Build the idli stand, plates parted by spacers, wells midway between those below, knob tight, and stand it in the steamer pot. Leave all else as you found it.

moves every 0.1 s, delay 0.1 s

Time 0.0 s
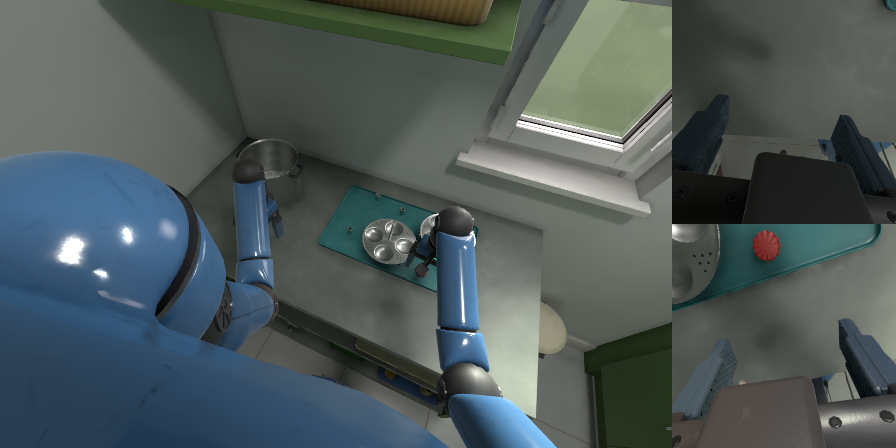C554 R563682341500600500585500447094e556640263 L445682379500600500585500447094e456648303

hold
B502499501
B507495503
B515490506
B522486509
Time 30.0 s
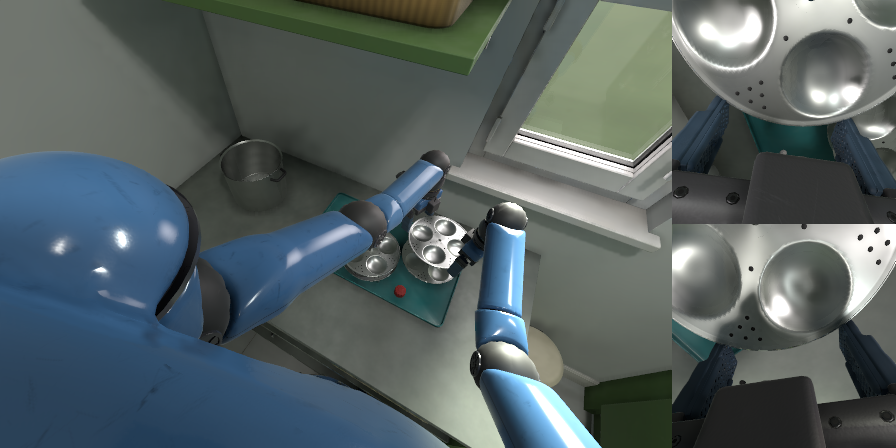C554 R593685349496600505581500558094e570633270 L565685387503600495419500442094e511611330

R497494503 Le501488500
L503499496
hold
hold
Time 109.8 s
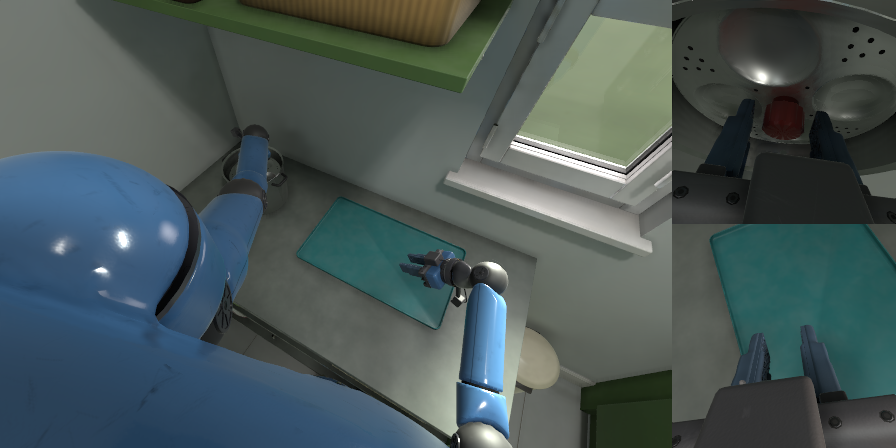C554 R550681348443564552567500574031e560650241 L423683446471588537422500437052e451613347

L500482499
L500470499
L500461499
L501458494500500500540
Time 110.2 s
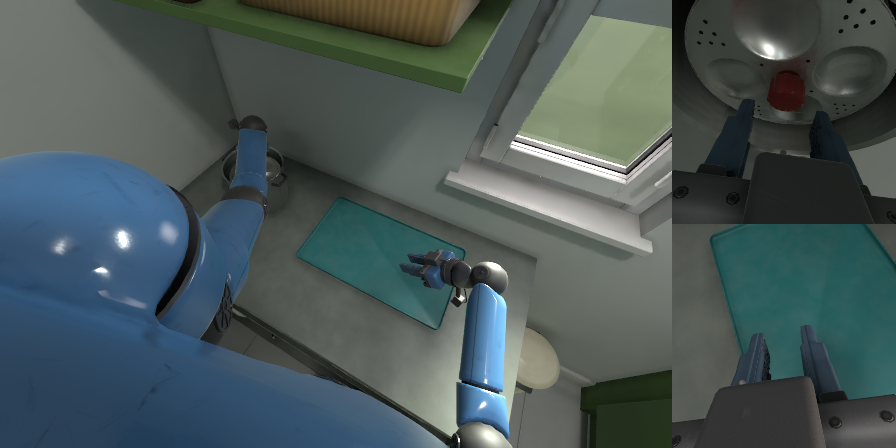C554 R550681348443564552567500574031e560650241 L423673446471588537422500437052e451616345

L503459485500499500540
L505464476500499500540
L506469469499500500540
L506476469499500500540
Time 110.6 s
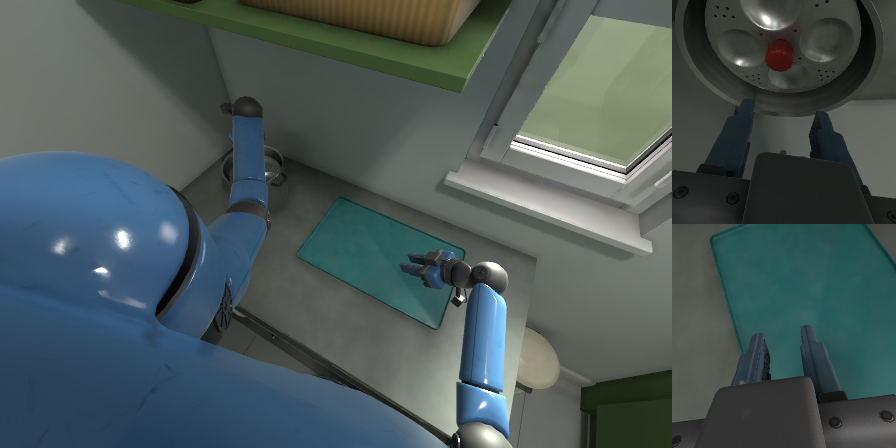C554 R550681348443564552567500574031e560650241 L425655436470588537423500437061e452625338

L505483475500500500533
L503490484
hold
hold
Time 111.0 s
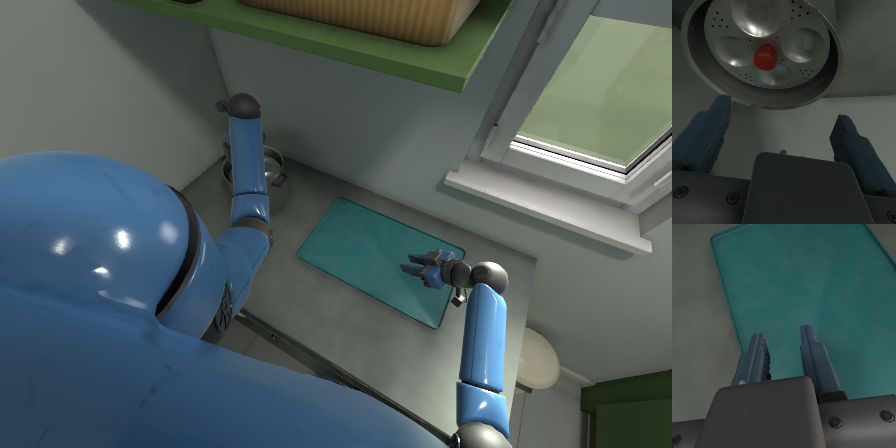C554 R550681348443564552567500574031e560650241 L427649429470588537422501437092e453629334

hold
hold
L500499499
hold
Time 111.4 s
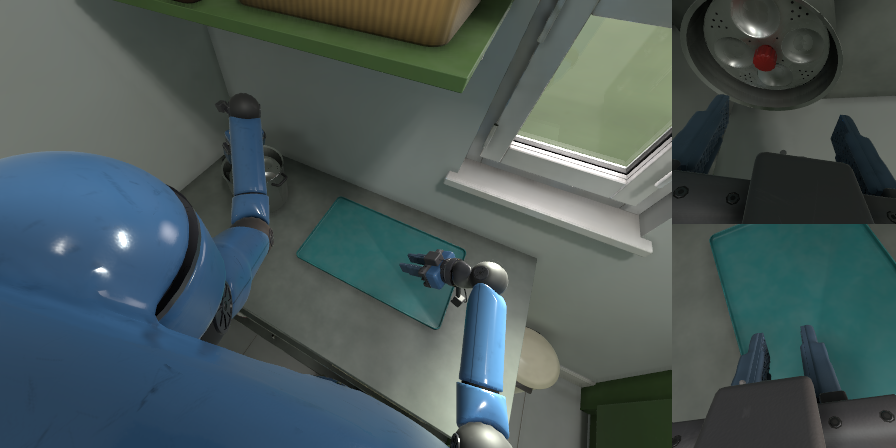C554 R550681348443564552567500574031e560650241 L427650429470588537423500437094e453629334

hold
hold
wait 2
L499500501
hold
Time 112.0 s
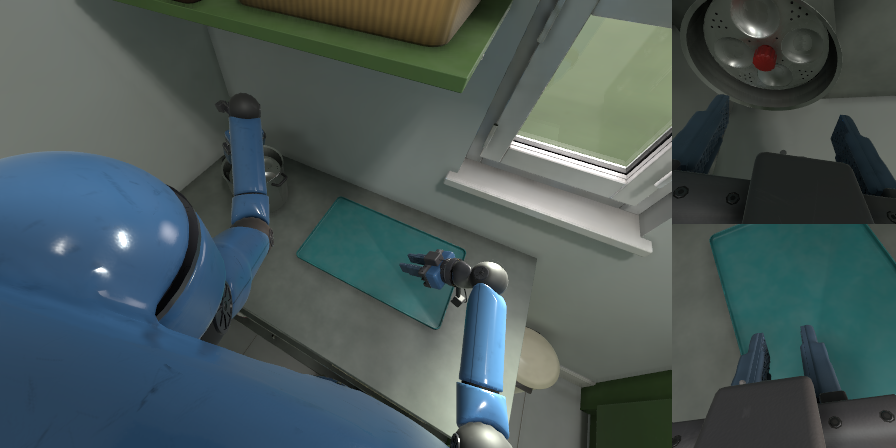C554 R550681348443564552567500574031e560650241 L426650429470588537423500437094e453629334

L499500500
L500500500
hold
hold
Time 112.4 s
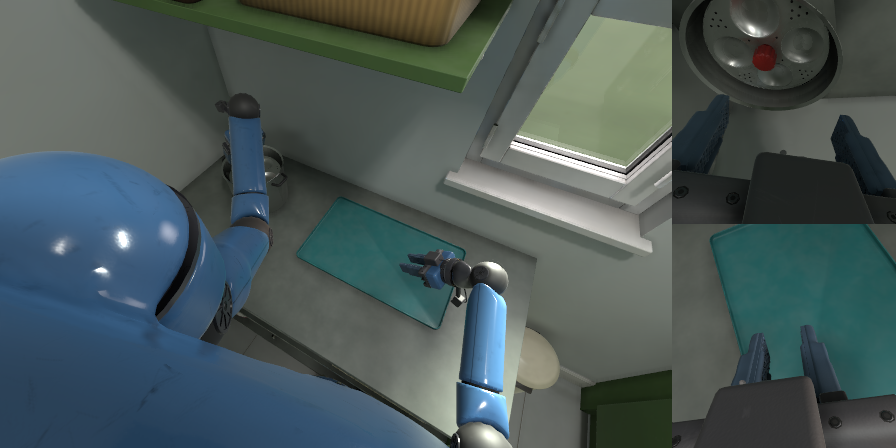C554 R550681348443564552567500574031e560650241 L426650429470588537423500437094e453629334

hold
hold
hold
hold
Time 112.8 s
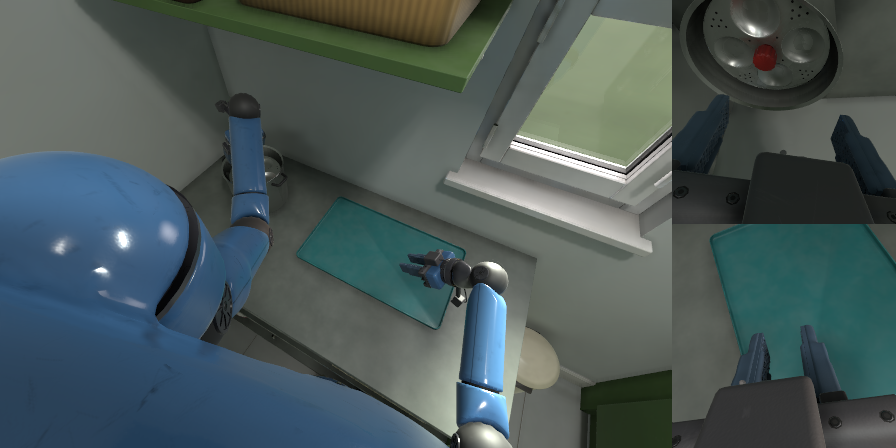C554 R550681348443564552567500574031e560650241 L426650429470588537423500437094e453629334

done
